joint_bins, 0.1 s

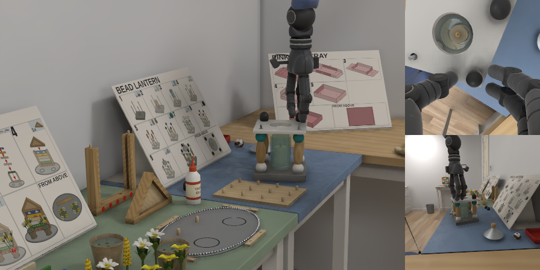R joints -4 130 -23 123 -46 20 -151, 475 -647 168, -1 0 -100, 9 -100 0, 42, tips 0 -33 177, 15 31 178, -15 31 178. Torso joints 642. Base. Camera 729 1198 538, 1 -97 -23, -100 -1 -2

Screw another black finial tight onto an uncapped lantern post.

129 128 127 128 129 126 124 70 128 128 128 128 128 128 128 128 128 128 128 128 128
